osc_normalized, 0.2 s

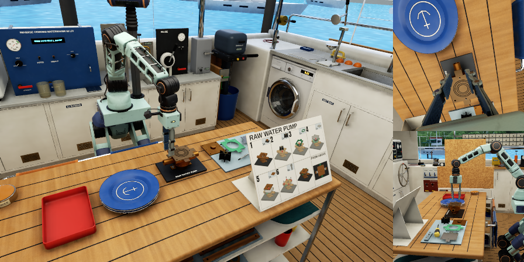R 573 82 128, 0 1 -100, -100 0 0, 40. Base. Camera 1418 -264 745, -75 43 -50, 47 88 5

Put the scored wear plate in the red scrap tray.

[0.001, -0.014, -0.018, 0.000, 0.000, 0.000, 0.42, 0.000, 0.000, 0.000]
